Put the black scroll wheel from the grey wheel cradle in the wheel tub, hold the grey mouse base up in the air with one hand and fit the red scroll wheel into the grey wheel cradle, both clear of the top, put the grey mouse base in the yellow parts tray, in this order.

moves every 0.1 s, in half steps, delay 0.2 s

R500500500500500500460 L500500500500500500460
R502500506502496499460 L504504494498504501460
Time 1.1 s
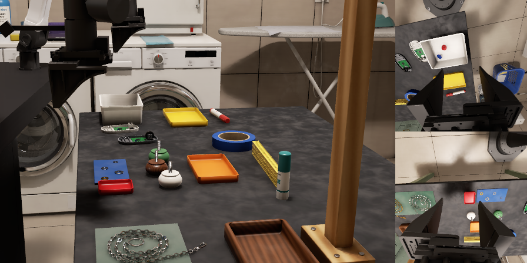C516 R437560510500600499498501600075 L439560686501600500498500600075

R504502514504490498460 L508510483496510500460
R506508526506480500463 L516518467493520499500
R509514542511468500500 L526526448488532497500
R513518555514460498500 L536530431484542494500
R514522564517454499500 L540536420481548491500
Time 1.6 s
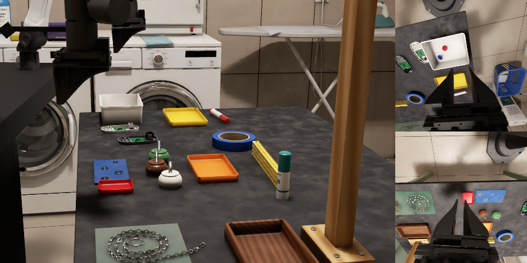C516 R437562514499600502490498599013 L440563681500600498506502600033

R514524568520450496500 L542540415480552489500
R515526572520448496500 L546546413480554489500
R516526574521446493500 L550548412479556487500
R520526572523446492500 L551548411479556485500
R521526569522446491500 L551546411479556485500
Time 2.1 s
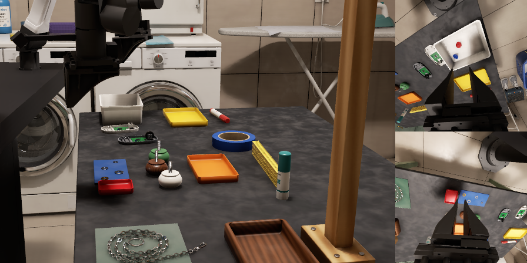C516 R439567527496599512462487592013 L447571667502599488535510593033

R519528570524446490500 L552544408478556483500
R517528571524446490500 L554544406480556483500
R516526569525446487500 L550544403479556481500
R519526570525448487500 L547542402479556481500
R521530571526448485500 L546540404481556480500
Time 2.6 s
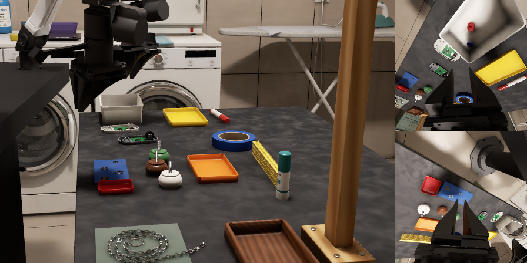C516 R440571539493597523438477576013 L454578652504597478560515578033

R520532574526448485500 L548540404480556478500
R519534575528448484500 L548544404482556477500
R519534577528450484500 L546546404481554475500
R520532578529450481500 L545548407481554475500
R520532578529450481500 L545546407482554473500
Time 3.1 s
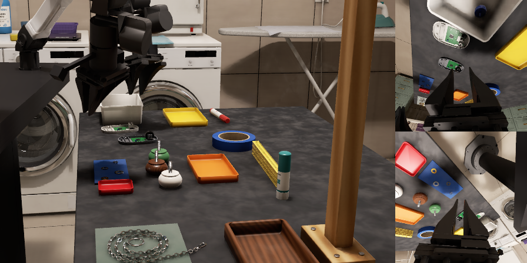C516 R442577552489593534418472550013 L461586635506594467582514555033

R520532578530452479500 L547542406482554473500
R521532576530452479500 L545542411484550472500
R520532572529454477500 L541544422485546474500
R519530561527460478500 L528544443487538479500
R518526549522468480500 L519540462
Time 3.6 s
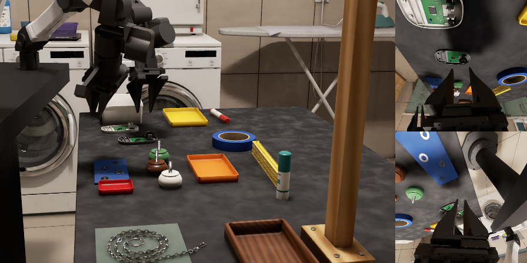C516 R444582565486588545406474522013 L468595620508590457596505528033

R518520533517476484500 L512528477493518490500
hold
hold
L505506491
hold
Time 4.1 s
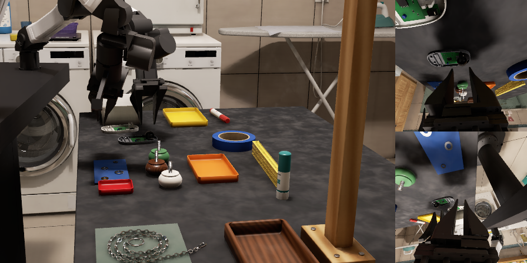C516 R446586571486585550402480506013 L470599616509588453598500518033

hold
L501506493497502499500
L502508490
L503516488496500500500
L505528485
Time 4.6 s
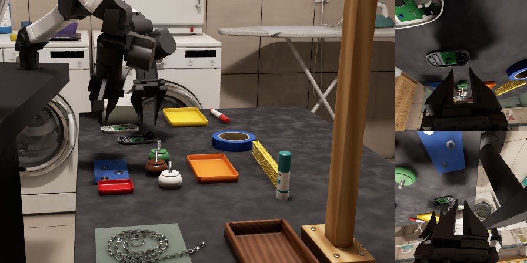C516 R446586571486585551402481505013 L471600615509588453598500518033

L505534487
L505536487
L502532490
L502524490
L501516491
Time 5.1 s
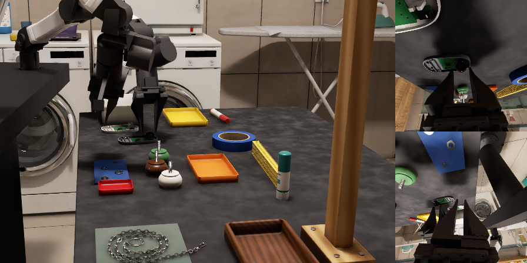C516 R446586571486585551402481505013 L471606614508588453598500517033

hold
hold
L500506494498498501467
hold
hold
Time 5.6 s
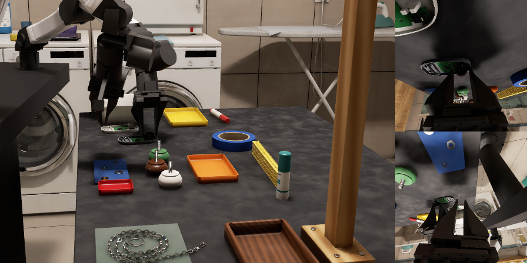C516 R446586571486585551402481505013 L471607614509587452598500517023

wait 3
L499490498498500501500
L499472503
L495450515500502500500
R502504506 L488430533502506504500
R505506517503498497500 L473426559505510507500
R505512533505496496500 L459434587507514510500
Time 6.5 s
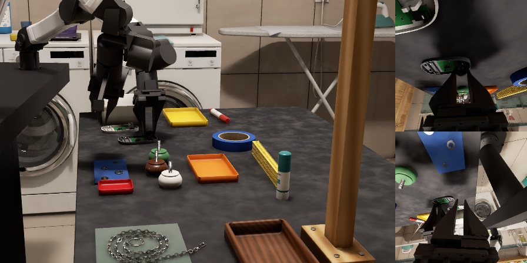C516 R446586571486585551402481505013 L471603615510587452598499518022

R510518561510490493500 L441444612507518512500
R514526585513484490500 L430454623507522512500
R519534607516480487500 L431460625505524511500
R523538621519478483500 L435466623505524511500
R527542630521478483500 L436474625505524511500
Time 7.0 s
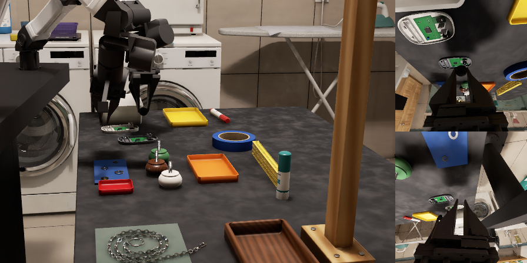C516 R446588579484584552402483498013 L464592633502589455599504513022

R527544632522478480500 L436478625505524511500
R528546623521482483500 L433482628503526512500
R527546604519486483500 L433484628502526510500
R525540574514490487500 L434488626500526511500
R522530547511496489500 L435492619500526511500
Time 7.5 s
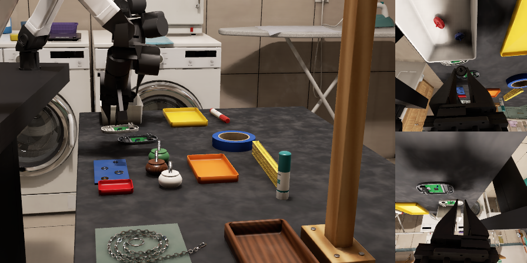C516 R448597601481580557402492480013 L453588657492591459599510503022

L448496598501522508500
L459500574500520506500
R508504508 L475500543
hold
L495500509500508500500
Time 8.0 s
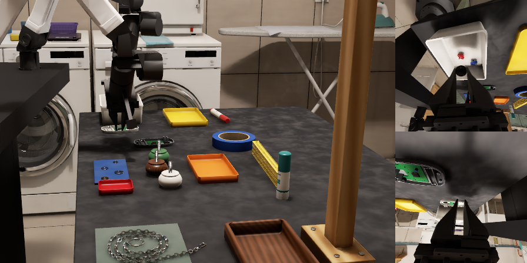C516 R451601608484578560403498476013 L443587678482591462598517493022

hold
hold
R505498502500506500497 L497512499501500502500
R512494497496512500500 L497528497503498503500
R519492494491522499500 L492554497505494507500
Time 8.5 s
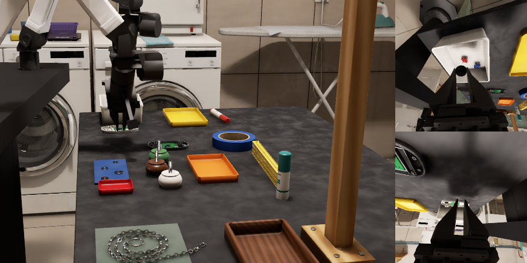C516 R451601609484578560403499476010 L443587679481591462598517491022

R526490489485532500500 L490578498508490509500
R530492483480540500500 L495586498508486509500
R535494479478546500500 L501586497509486507500
R535496479480550500500 L506570498
R535494479482550499500 L508554499
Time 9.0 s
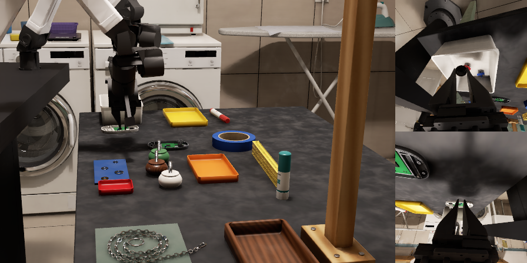C516 R453600608491581557401497488010 L440598679476590465597524494022

R530496483485544500500 L508536499
R527496486488536498500 L508524499501496497510
R520498491491526499500
R515496494495518498500
L504506498
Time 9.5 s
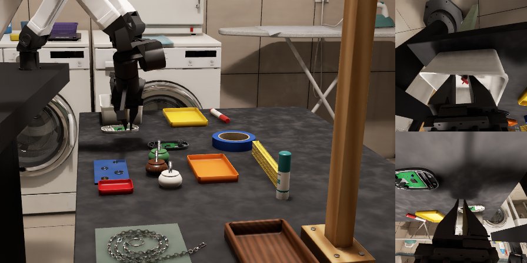C516 R458600605503587550401496514010 L440607679476591466597525498032

hold
hold
hold
hold
hold
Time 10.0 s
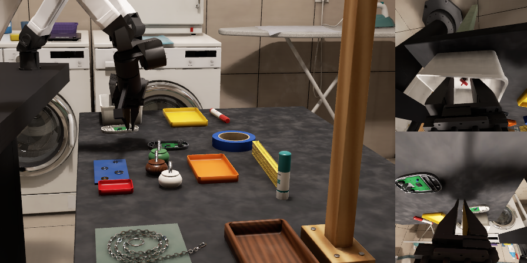C516 R459599604505587549402496517010 L440607678476591466597525498032

R508496499497506497500 L502490499
R512496497497514497500 L502478499
R519494494494524496500 L500464500501504497500
R527494491493536494500 L497454499498512496503
R532494489491548495500 L495452498498522494500
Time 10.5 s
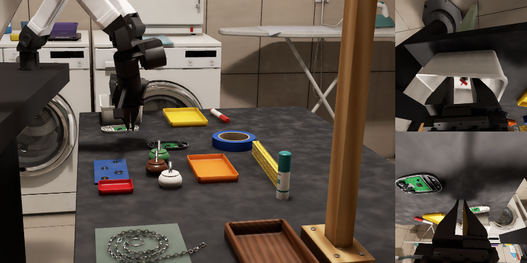C516 R459599604507587548402497521010 L441605678477591465597524498032

R536492487492554492500 L496456495496532491500
R540492487492558492500 L496462491493542490500
R543490484493562490500 L498468486493548488500
R545490483497562488500 L500476480492550486500
R542490482499564487500 L502482475492552486500
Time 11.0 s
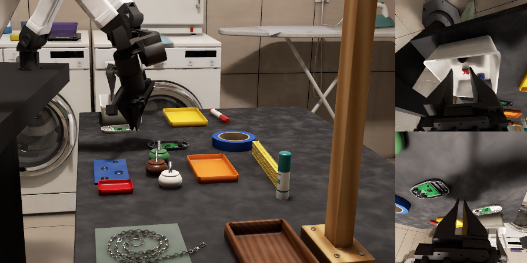C516 R463599602521589540411500546010 L441598676477591466597518482035

R543488479501564487500 L503488471492554486500
R543488479503564486500 L504494468492554486500
R544488481506562482500 L506500467489554485500
R545488483507562482500 L508506468489552485500
R543488484509562479500 L508516473489550485500
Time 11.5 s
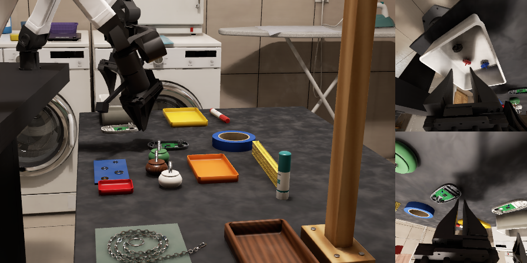C516 R469598598537588529431505572010 L441596670474591468588509454035

R546488485510560478500 L505522476490544487500
R546490485512560477500 L504524483493536488500
R547494487514560477500 L504524490494526492500
R548494486518558475500
R548496486520556474500
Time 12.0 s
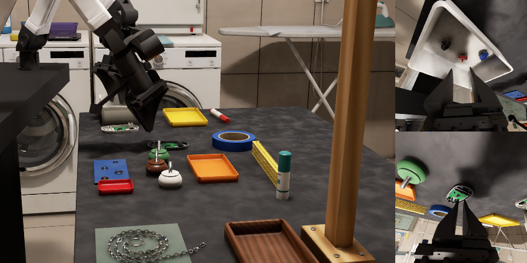C516 R473598596551584520455506589010 L441598667472591470577502436035

R545500488520552474500
R539504490518546475500
R533508495513534479500
R525508498511524485500
R522504500508516488500
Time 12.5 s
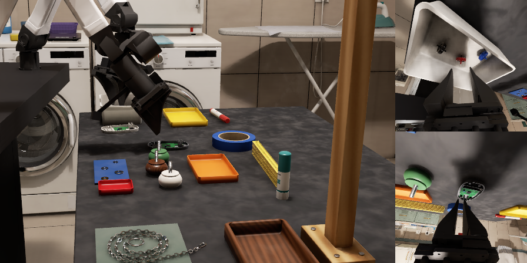C516 R478599594564576510482502598010 L441599666472591470574500432035

hold
hold
hold
R506504498 L503510501500500500500
R506510498 L503516501498496501500
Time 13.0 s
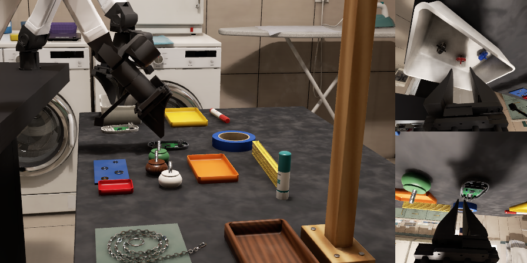C516 R480600594569572508490499599010 L441599666472591470574500432035

R506520498501502497500 L503528501496496502500
R506528500 L501538497496494502500
R506532500503500497500 L503540497
R507532501 L505538496496496500500
R509522501 L508528494
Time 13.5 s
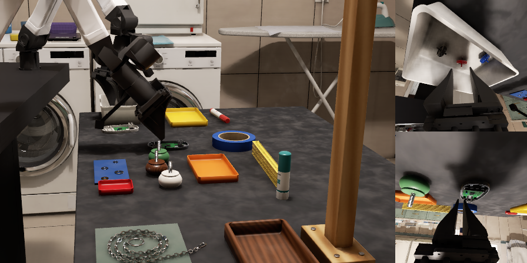C516 R480604593568573508490499599010 L441604667471591469575501433035

R510514504 L506520493
hold
hold
hold
R506498504501500497490 L499504498498498501464
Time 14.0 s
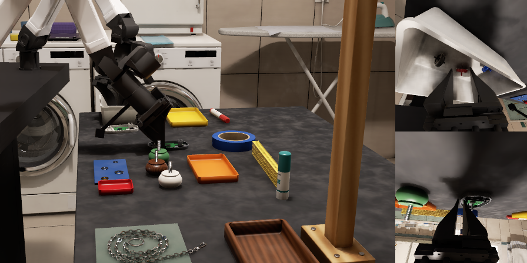C516 R481608593569572508490499600010 L442607666472591468575500434035

L499504498
R505500502
hold
L498500496
L497488499
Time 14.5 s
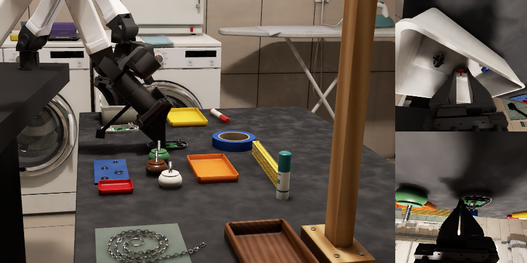C516 R481608593569572508490499600001 L442607666472591468575499434023

L497474499
L497464499
L497458499499498503500
L496468500
hold
hold
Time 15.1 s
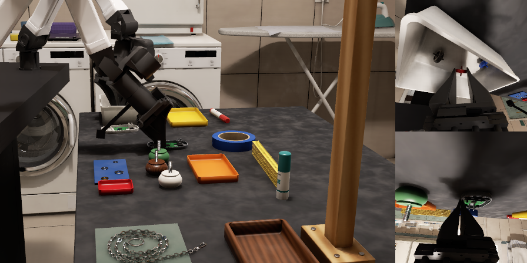C516 R481608593569572508490499600001 L443603666474591467575498434023

hold
R502488504500498500500 L498490496501500497500
R499476507498494501500 L501486493501502491500
R494462511495488504500 L504480490502504484500
R488452514492478508500 L506474489504504479500
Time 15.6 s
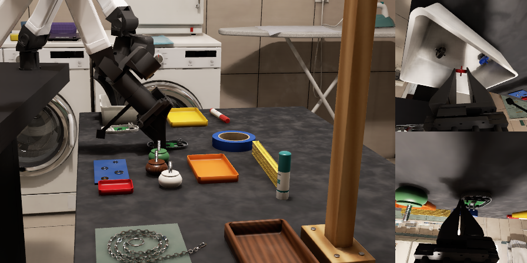C516 R481607594569572508490499599001 L442602666473591468575499434023

R477456518488468514500 L511468485504506474500
R467464520486458519500 L514464481507508471500
R457474522483452522500 L516462476508508466500
R451480523482446525500 L517462473509508464500
R447484524484444524500 L518462471509508464500
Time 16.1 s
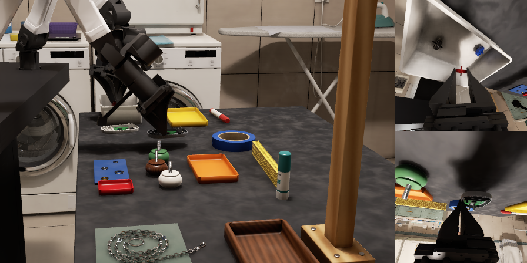C516 R481598597567573514478502597001 L441596663482594470571491430023

R448484526484442524500 L519464468510508461500
R450486525487440521500 L520464465510508461500
R450486525489440520500 L520464465510508461500
R449486524492440517500 L521462463510506461500
R450484525494438516500 L520462461511506460500
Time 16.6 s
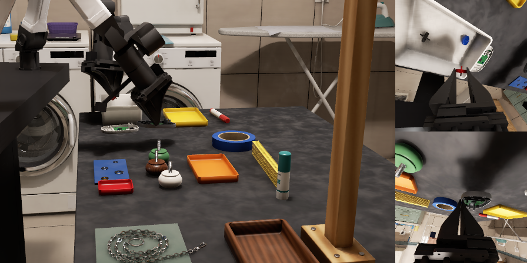C516 R475593602551582526447506584001 L442589656500597475561480423023

R453482527495438513500 L520462461511506460500
R453482528498438512500 L520464461512506462500
R452482529500438511500 L520468459514508461500
R452480529502438510500 L521470457514508461500
R453480533505438507500 L521472457516508461500
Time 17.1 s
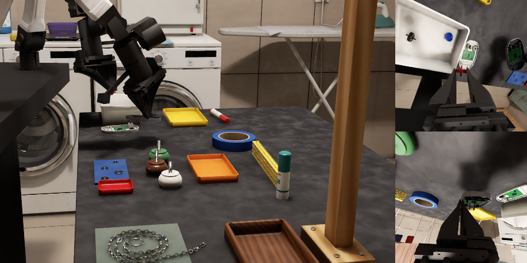C516 R469591606537585537424505565001 L442584648516597480551475418023

R456480534507438506500 L521472457516510461500
R458480533510438502500 L521472457516508461500
R459480531512438502500 L520472455516508461500
R459480531513438501500 L520474455515508463500
R457482531515438500500 L521476457516508465500
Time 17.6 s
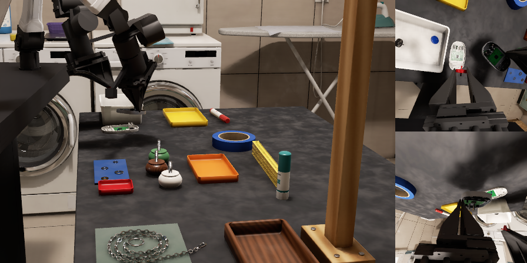C516 R462587611519585549406501534001 L443580638536592487537472411023

R457486531517440499500 L520480461515508468500
R457492531517444499500 L523484466512506473500
R461496525515454500500 L523490473510504478500
R469498520513464499500 L521494478
R478498514511476500500 L518498481
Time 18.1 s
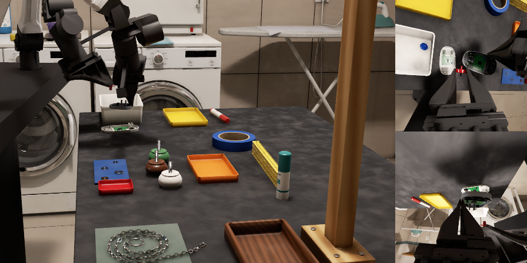C516 R457586616504581558400500506001 L445578631549587491529474408023

R485500511 L513502486503502492500
R488500507505488502500 L511502489
L509502490
R493500505503494501500 L508500492
hold
